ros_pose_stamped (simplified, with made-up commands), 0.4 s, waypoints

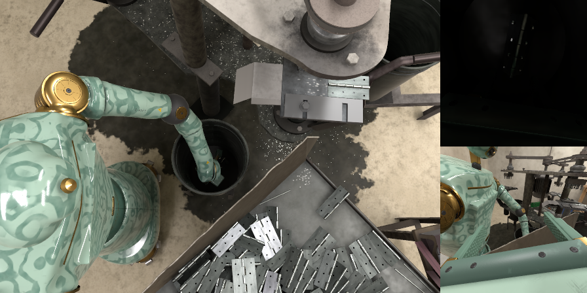R 349 -275 1037, -10 99 -6, 95 11 29, 110. L 454 128 384, -1 3 -100, 76 -65 -3, 62. Camera 505 -49 1743, -1 22 -98, 100 -3 -1
right_pose: {position: {x: 0.3487, y: -0.2750, z: 1.0367}, orientation: {x: -0.406, y: -0.605, z: -0.529, w: 0.436}}
right_gripper: {position: 0.1100}
left_pose: {position: {x: 0.4538, y: 0.1280, z: 0.3838}, orientation: {x: -0.908, y: -0.419, z: -0.005, w: 0.017}}
left_gripper: {position: 0.0616}

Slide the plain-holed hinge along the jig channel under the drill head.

right_pose: {position: {x: 0.3487, y: -0.2747, z: 1.0366}, orientation: {x: -0.406, y: -0.605, z: -0.529, w: 0.436}}
left_pose: {position: {x: 0.4707, y: 0.1474, z: 0.5141}, orientation: {x: -0.913, y: -0.406, z: -0.033, w: 0.031}}
